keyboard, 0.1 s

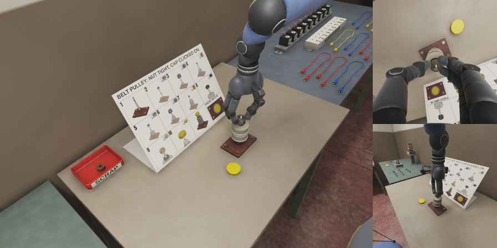R 148 607 687, -1 100 0, -94 -1 -33, 17, tips 0 -21 176, 15 16 177, -15 22 178. Base. Camera 743, -5 67 74, 100 7 0

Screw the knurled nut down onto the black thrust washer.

> z2 thumb 0 -1 0 index 0 1 0 middle 0 1 0
